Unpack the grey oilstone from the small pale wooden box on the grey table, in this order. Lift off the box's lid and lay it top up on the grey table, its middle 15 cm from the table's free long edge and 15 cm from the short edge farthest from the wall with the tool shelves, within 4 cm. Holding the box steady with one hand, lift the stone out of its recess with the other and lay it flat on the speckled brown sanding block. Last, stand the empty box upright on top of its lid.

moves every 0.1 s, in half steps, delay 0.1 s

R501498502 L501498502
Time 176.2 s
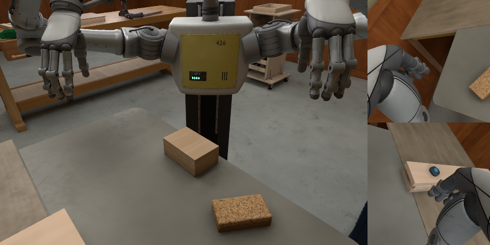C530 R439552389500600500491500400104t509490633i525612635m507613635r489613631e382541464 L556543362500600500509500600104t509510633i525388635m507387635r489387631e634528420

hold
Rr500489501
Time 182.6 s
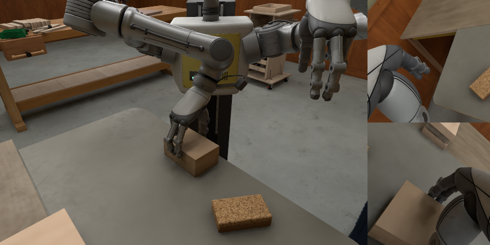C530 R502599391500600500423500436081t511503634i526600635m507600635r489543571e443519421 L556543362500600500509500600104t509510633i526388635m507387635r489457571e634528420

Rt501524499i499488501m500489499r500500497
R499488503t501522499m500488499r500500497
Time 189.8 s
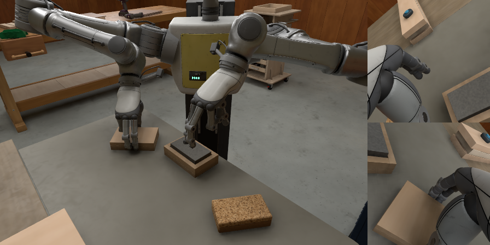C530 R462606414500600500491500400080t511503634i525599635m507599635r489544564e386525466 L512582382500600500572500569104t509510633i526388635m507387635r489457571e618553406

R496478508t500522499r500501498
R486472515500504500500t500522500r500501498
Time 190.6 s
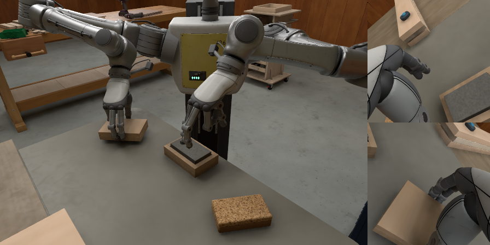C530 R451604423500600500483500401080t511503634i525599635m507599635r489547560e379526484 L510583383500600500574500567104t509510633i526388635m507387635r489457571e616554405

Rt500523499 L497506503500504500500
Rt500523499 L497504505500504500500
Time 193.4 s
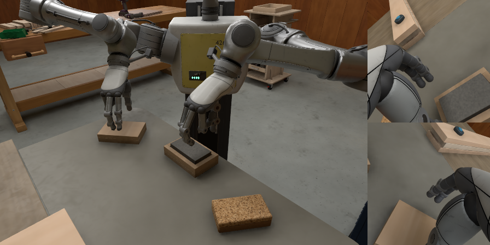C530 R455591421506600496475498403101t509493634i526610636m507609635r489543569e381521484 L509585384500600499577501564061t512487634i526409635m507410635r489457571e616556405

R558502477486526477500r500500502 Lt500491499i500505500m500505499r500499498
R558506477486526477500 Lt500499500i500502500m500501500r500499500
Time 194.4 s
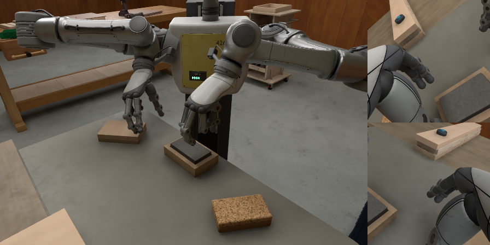C530 R476592411530592473442495419101t509492634i525609636m507609635r489543571e391543449 L509585384500600499576501564059t513486634i526411635m507411635r489457572e616556405

R559506480485526475500e564548420
R556504484487524479500e564508432
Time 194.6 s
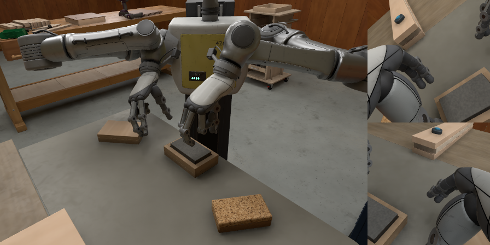C530 R482593408535587466434497425101t509492634i525609636m507609635r489543571e397549441 L509585384500600499577501564059t513486634i526411635m507411635r489457572e615556405

R550504485487522481500e565492442
R540504487489518485500e554492454
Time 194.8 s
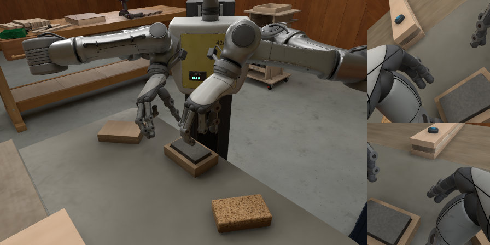C530 R488593407538583459428498431101t509492634i525609636m507609635r489543571e404549434 L509585384500600499577501564059t513486634i526411635m507411635r489457572e616556405

R530502490492514488500e544496466
R519500494496510493500e527498478
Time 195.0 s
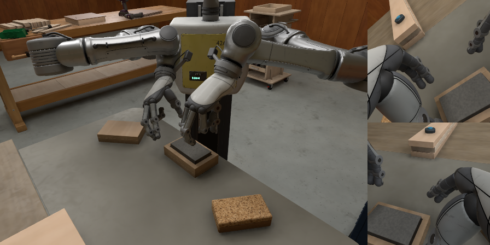C530 R491594405539580454424500435101t509492634i525609636m507609635r489543571e409548430 L509585384500600499577501564059t513486634i526411635m507411635r489457572e616556405

R508500499
hold
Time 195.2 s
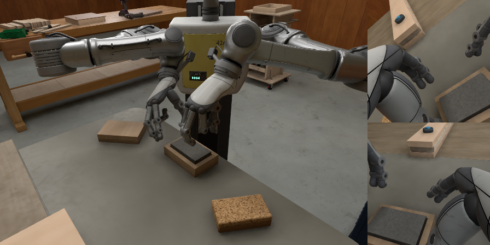C530 R492594404539579453423500436101t509492634i525609636m507609635r489543571e411548429 L509585384500600499577501564059t513486634i526411635m507411635r489457572e616556405

hold
hold
hold
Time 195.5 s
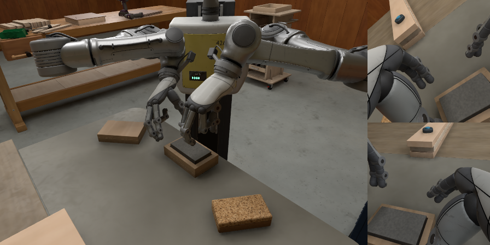C530 R492594404539579453423500436101t509492634i525609636m507609635r489543571e411548429 L509585384500600499577501564059t513486634i526411635m507411635r489457572e616556405

R506516494e501498497 L492510513
R513532487e512492492 L482524523
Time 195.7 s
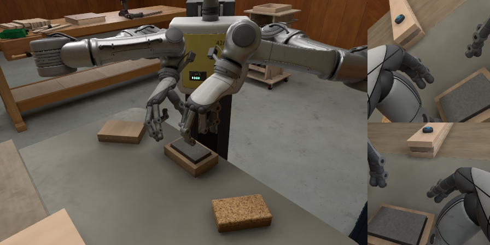C530 R492595404539579453423500436101t509492634i525609636m507609635r489543571e411548429 L508586385500600499576501564059t513486634i526411635m507411635r489457572e615556405

R515542487e517494488 L476532529
R511540488e518494490 L476532529
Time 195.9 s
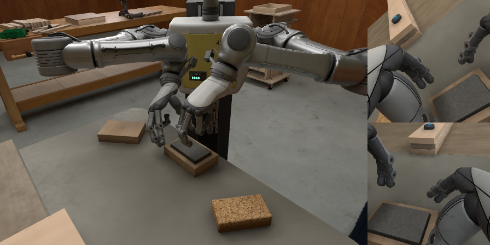C530 R494600402539579453423500436101t509492634i525609636m507609635r489543571e413547427 L506590387500600499576501564059t513486634i526411635m507411635r489457572e613558404

R508536493e509496491 L480528528
R506526498e508500493 L484522522
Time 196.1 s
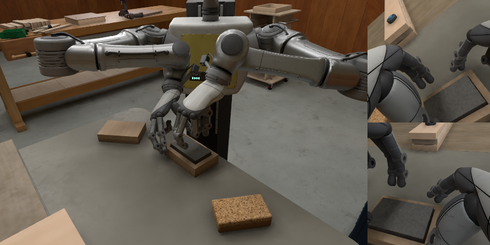C530 R495604401539579453423500436101t509492634i525609636m507609635r489543571e415546426 L503593390500600499576501564059t513486634i526411635m507411635r489457572e611561403

R504514499e505500496 L492510513
R503504501
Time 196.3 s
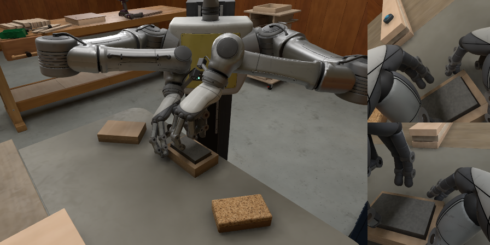C530 R495606401539579453423500436101t509492634i525609636m507609635r489543571e416546426 L502594392500600499576501564059t513486634i526411635m507411635r489457572e610562403

hold
L501498502
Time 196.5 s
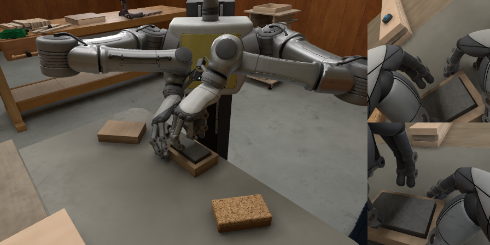C530 R495606401539579453423500436101t509492634i525609636m507609635r489543571e416546426 L502594392500600499577501564059t513486634i526411635m507411635r489457572e610562403

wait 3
L499498503
hold
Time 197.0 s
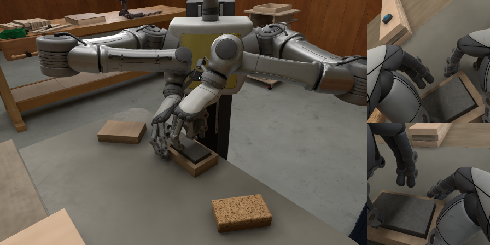C530 R495606401539579453423500436101t509492634i525609636m507609635r489543571e416546426 L502594392500600499577501564059t513486634i526411635m507411635r489457572e609562403

hold
hold
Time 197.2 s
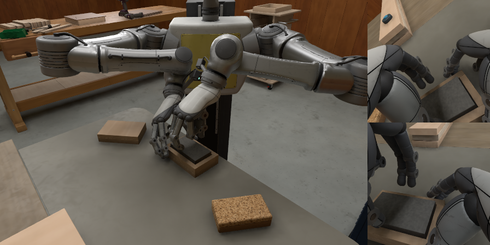C530 R495606401539579453423500436101t509492634i525609636m507609635r489543571e416546426 L502594392500600499577501564059t513486634i526411635m507411635r489457572e609562403

Rt500503500i500497500m500497500 L501510504
Rt501506500i500494500m500493500 L501522504
Rt501509500i500491500m500490500 L501526502
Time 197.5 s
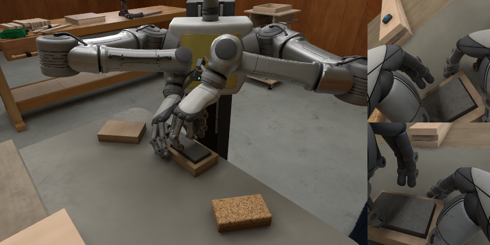C530 R495606401539579453423500436097t509495634i525607636m507607635r489543571e416546426 L502596392500600499577501564059t513486634i526411635m507411635r489457572e609564403

Rt502509500i500491500m500489500 L501522502
Rt502510500i500490500m500490500 L501516502
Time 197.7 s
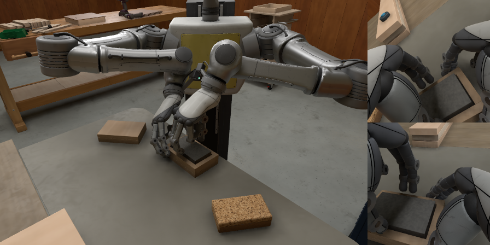C530 R495606401539579453423500436085t510501634i525601636m507601635r489543571e416546426 L502599392500600499577501564059t513486634i526411635m507411635r489457572e609565403

Rt500503500i500499500m500498500 L501512502
Rt500516501i500495501m500494500r500501498 L503506501
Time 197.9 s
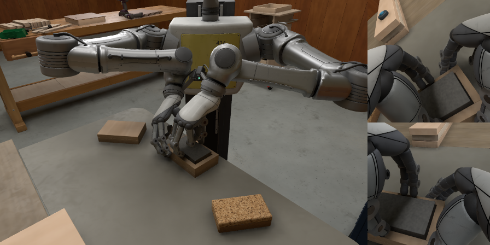C530 R495606400539579453423500436081t511501634i525599636m507599635r489543571e416546426 L502600392500600499577501564059t512487634i526411635m507411635r489457572e610566403

Rt501528500i499489501m499488499r500500497
R501498502t501531498i499485500m499485498r500500497
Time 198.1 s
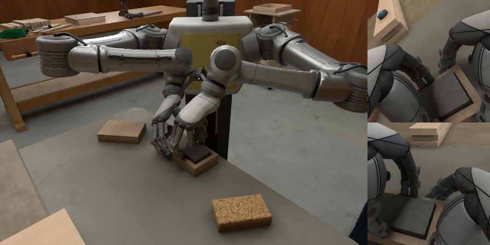C530 R495606401539579453423500436081t511503634i525600636m507600635r489544570e416546426 L502601392500600499577501564059t513487634i526411635m507411635r489457572e610566403

Rt501531497i499484500m499483498r500500497 L501502502m500501500
Rt501531497r500500497
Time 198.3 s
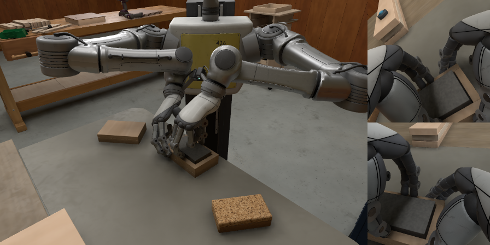C530 R495606401539579453423500436079t511504634i525599636m507599635r489544568e416546426 L502601392500600499577501564059t513486634i526411635m507411635r489457572e610566403

Rt501531497m500484498r500500497
Rt501531497r500500497 Lt501497500i500503500m500503500
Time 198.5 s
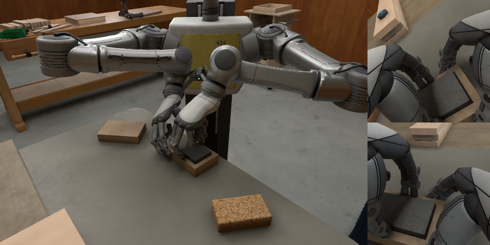C530 R495606401539579453423500436079t511504634i525599636m507599635r489544566e416546426 L502601392500600499577501564059t513487634i526411635m507411635r489457572e610566403

Rt501531497r500501497 Lt501493500i500507500m500507500
Rt501531497r500501497 Lt502490500i500510500m500510500
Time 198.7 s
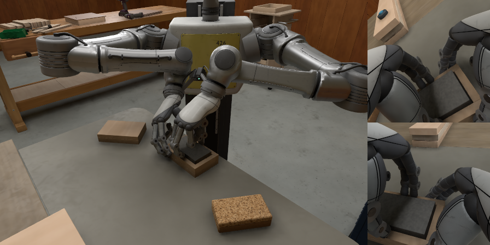C530 R495606401539579453423500436079t511504634i525599636m507599635r489544564e416546426 L502601392500600499577501564058t513486634i526413635m507413635r489457572e609566403

Rt501531498 Lt500499500i500501500m500501500
Rt501531498r500501498 Lt501489499i499504499m500504499r500500498
Rt501531498 Lt502478496i499509498m500509497r500500497
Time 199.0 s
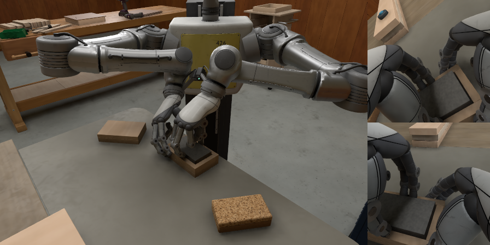C530 R495606401539579453423500436079t511503634i525599636m507599635r489545562e416546426 L502601392500600499577501564055t513486634i526415636m507415636r489457572e610566403

Rt501531498r500501499 Lt502470494i499514498m500513497r500500497
Rt501531498r500501499 Lt502471494r500500497
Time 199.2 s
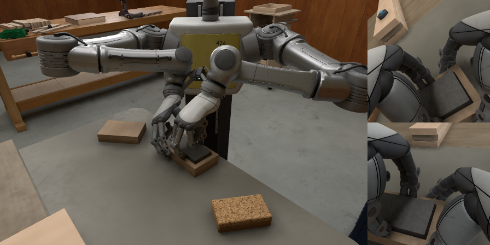C530 R495606401539579453423500436079t511503634i525599636m507599635r489545561e416546426 L502601392500600499577501564053t513484634i526415635m507415635r489457569e610566403

Rt501531498 Lt502470494i499515498m499515497r500500497
Rt501531498 Lt502470494r500500497
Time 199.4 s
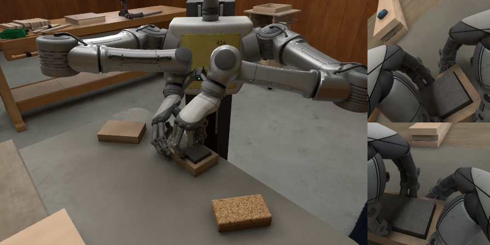C530 R495606401539579453423500436079t511503634i525599636m507599635r489546560e416546426 L502601392500600499577500564053t513484634i526415635m507415635r489457568e610566403

Rt501531497i499486500 Lt502470493m499515496r500499497
Rt501531497 Lt502470493r500499497
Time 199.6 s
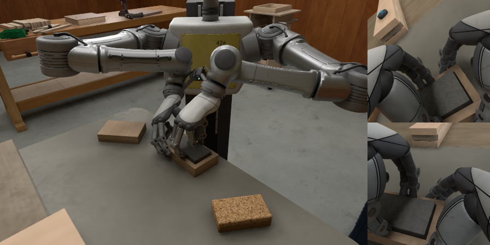C530 R495606401539579453423500436079t511503634i525599636m507599635r489546560e416546426 L502601392500600499577501564052t513484634i526416635m507415635r489457566e610566403

Rt501531498 Lt502470493r500499497
Rt500531498 Lt502470493r500499497
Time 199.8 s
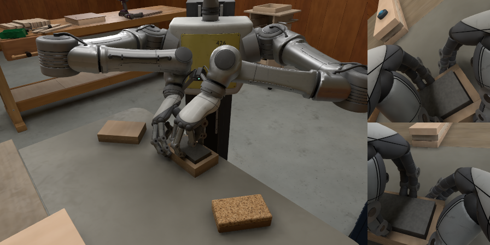C530 R495606401539579453423500436079t511503634i525599636m507599635r489546560e416546426 L502601392500600499577501564052t513484634i526416635m507416635r489456563e610566403

Rt500531498 Lt502470493
Rt500531498 Lt502470493r500499498
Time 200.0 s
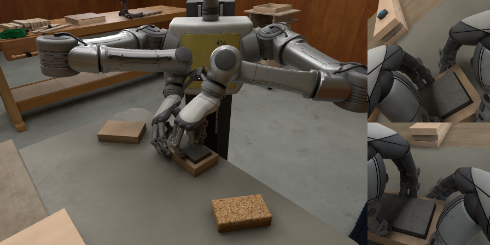C530 R495606401539579453423500436079t511503634i525599636m507599635r489546560e416546426 L502601392500600499577501564052t513484634i526416635m507416635r489455561e610567403

Rt500531498 Lt502470494r500498499
Rt500531498 Lt502470494
Rt500531498 Lt502470493
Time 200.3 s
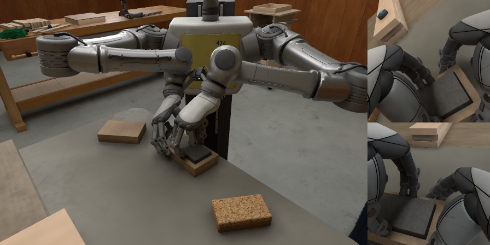C530 R495606401539579453423500436079t511503634i525599636m507599635r489546560e416546426 L502601392500600499577501564052t513484634i526416635m507416635r489453560e610567403

Rt500531498 L501494502t502470493
Rt500531498 L501478502t502470493
Rt500532498 L504454499500498500500t502470493
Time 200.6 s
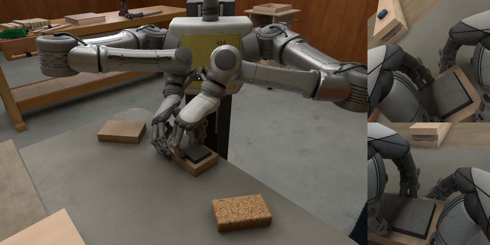C530 R495606400539579453423500436079t511503634i525599636m507599635r489546560e416546426 L502600392500600499577501564052t513484634i526416635m507416635r489453560e609566403

Rt500532498 L506430494500494500500t502470493
Rt500531498 L510430480500486500500t502470493
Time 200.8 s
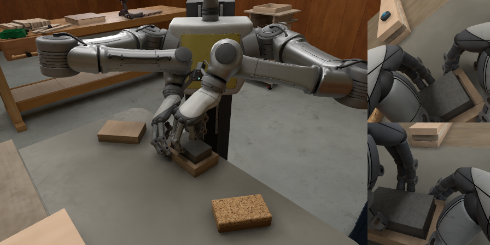C530 R495606400539579453423500436079t511503634i525599636m507599635r489546560e416546426 L503593391500600500575500566052t513484634i526416635m507415635r489453560e609561403

Rt500531497 L520456464500474500500t502470493
Rt500531497 L526480451500466500500t502470493
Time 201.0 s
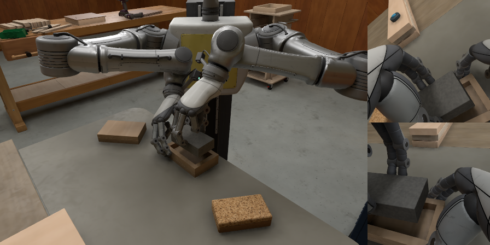C530 R495606401539579453423500436079t511503634i525599636m507599635r489546560e416546426 L504588387500600500569500572052t513484634i526416635m507415635r489453560e610558403

Rt500531498 L527492449498462501500t502470493
Rt500531498 L527494449498462501500t502470493
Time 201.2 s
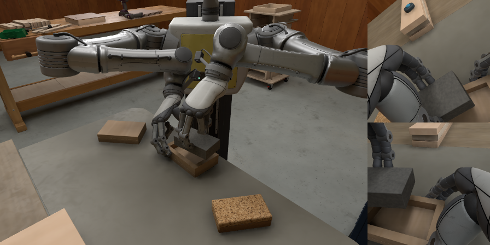C530 R495606400539579453423500436079t511503634i525599636m507599635r489546560e416546426 L507588381500600500559500581052t513484634i526416635m507415635r489453560e610557403

Rt500531498 L526496451498464501500t502470493
Rt500531498 L528494451500464500500t502470493e496494499
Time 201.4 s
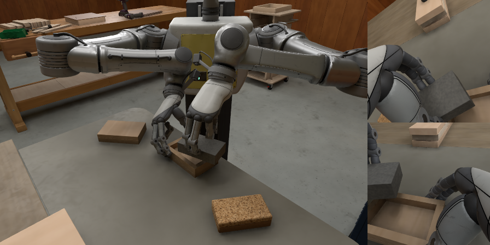C530 R495606400539579453423500436079t511503634i525599636m507599635r489546560e416546426 L509588377499600500550500586052t513484634i526416635m507415635r489453560e610557403

Rt500531498 L528494451500462500500t502470493e491492499
Rt500531498 L527494449497462499500t502470493e489492497
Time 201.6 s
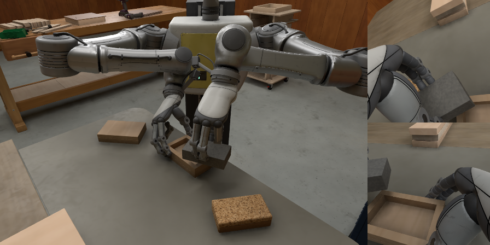C530 R495606400539579453423500436079t511503634i525599636m507599635r489546560e416546426 L513587370499600500535500594052t513484634i526416635m507415635r489453560e610556403

Rt500531498 L525498449497464499500t502470493e491496497
Rt500531498 L525496449500464500500t502470493e484492497
